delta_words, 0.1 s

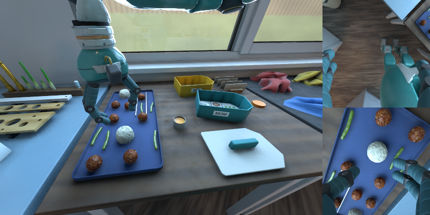R -111 170 221, 1 100 0, -79 1 -61, 53, tips 0 -36 145, 12 34 147, -12 34 147. L -303 -157 -126, 0 100 0, 70 0 72, 126, tips 0 75 145, 12 -74 147, -12 -74 147. Base. Head -46 36. Camera 267, 0 58 81, 100 0 0

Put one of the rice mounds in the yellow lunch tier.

R right 2 down 20 near 5 tipaway 0 open 1t500500500i500500500m500500500 L right 0 B500500500
